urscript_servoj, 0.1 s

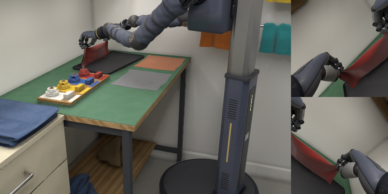R joints 50 12 -42 49 16 -24 22, 799 -137 123, 46 5 -89, 86 21 46, 0, tips 17 49 121, 23 59 126, 3 52 123, -12 52 122, -28 54 109. L joints 43 -1 -32 54 -22 -38 44, 775 73 121, 47 5 -88, -88 3 -47, 0, tips 16 -49 121, 23 -57 126, 3 -54 124, -12 -50 122, -27 -52 109. Torso joints 777. Base. Camera -578 1457 596, 52 -76 -38, -83 -56 0
servoj([0.8740, 0.2150, -0.7377, 0.8545, 0.2719, -0.4243, 0.3815]) # right
rq_move(255) # right
set_thumb([0.017, 0.049, 0.121]) # right
set_index([0.023, 0.059, 0.126]) # right
set_middle([0.003, 0.052, 0.123]) # right
set_ring([-0.012, 0.052, 0.122]) # right
set_little([-0.028, 0.054, 0.109]) # right
servoj([0.7546, -0.0153, -0.5549, 0.9442, -0.3794, -0.6709, 0.7692]) # left
rq_move(255) # left
set_thumb([0.016, -0.049, 0.121]) # left
set_index([0.023, -0.057, 0.126]) # left
set_middle([0.003, -0.054, 0.124]) # left
set_ring([-0.012, -0.050, 0.122]) # left
set_little([-0.027, -0.052, 0.109]) # left
set_torso([0.777])
set_base([0.000, 0.000, 0.0000])

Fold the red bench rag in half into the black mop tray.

servoj([0.8217, 0.2338, -0.7177, 0.9240, 0.2296, -0.4415, 0.4052]) # right
set_thumb([0.021, 0.079, 0.101]) # right
set_index([0.020, 0.035, 0.115]) # right
set_middle([0.004, 0.046, 0.120]) # right
servoj([0.7098, -0.0070, -0.5563, 0.9945, -0.4006, -0.6833, 0.7793]) # left
set_thumb([0.021, -0.080, 0.101]) # left
set_index([0.019, -0.032, 0.114]) # left
set_middle([0.004, -0.045, 0.119]) # left
set_base([0.000, 0.000, 0.0001])
